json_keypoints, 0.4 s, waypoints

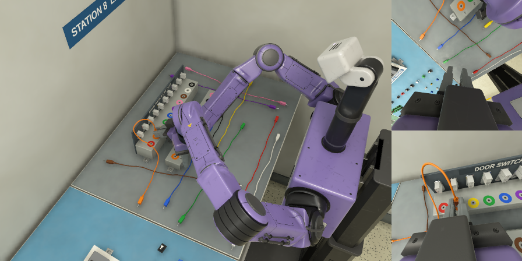R 654 -3 93, 83 0 -56, 0 -100 0, 11. L 439 159 232, 0 0 -100, -76 -64 0, 21. Base. Camera 149 740 1149, 27 -59 -76, -91 -42 0
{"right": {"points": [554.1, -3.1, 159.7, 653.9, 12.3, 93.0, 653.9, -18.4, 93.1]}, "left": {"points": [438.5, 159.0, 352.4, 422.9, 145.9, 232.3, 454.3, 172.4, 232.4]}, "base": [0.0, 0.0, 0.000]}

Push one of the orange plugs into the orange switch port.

{"right": {"points": [554.3, -3.3, 139.2, 653.8, 6.9, 72.1, 653.8, -13.1, 72.1]}, "left": {"points": [439.4, 160.1, 351.9, 423.9, 146.2, 231.9, 455.3, 172.8, 231.9]}, "base": [0.1, 0.0, 0.000]}
